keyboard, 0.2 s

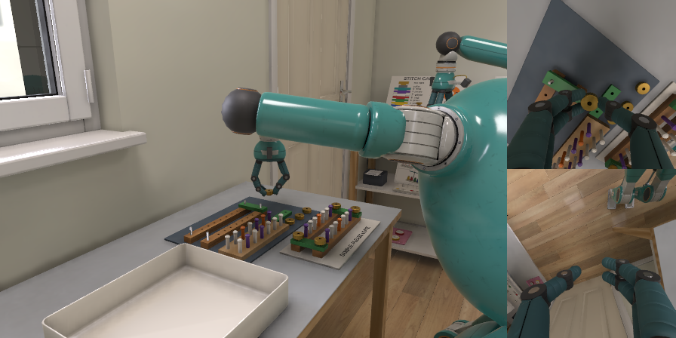R 612 200 1305, 0 100 0, -80 0 -60, 30, tips 0 -24 145, 12 23 147, -12 23 147. L 40 365 1091, -1 100 -1, 100 1 -5, 15, tips 0 16 144, 12 -16 146, -12 -17 146. Base. Camera 445, -1 27 96, 100 2 0

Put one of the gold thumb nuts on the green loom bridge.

L> a2 r1 s1 q18 x15
